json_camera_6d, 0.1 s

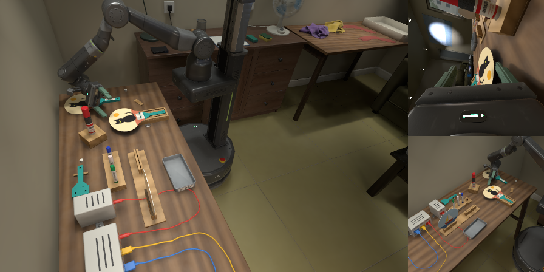R -448 -137 1105, 73 62 -30, -42 75 52, 92. Base. Camera 781, 9 -72 -69
{"arm": {"position": [-0.448, -0.137, 1.105], "rotation": [-0.543, 0.253, -0.801, -0.418, 0.745, 0.519], "gripper": 0.092}, "base": [0.000, 0.000, 0.000]}

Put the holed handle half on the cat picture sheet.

{"arm": {"position": [-0.447, -0.143, 1.099], "rotation": [-0.542, 0.252, -0.802, -0.420, 0.745, 0.518], "gripper": 0.092}, "base": [0.000, 0.000, 0.000]}
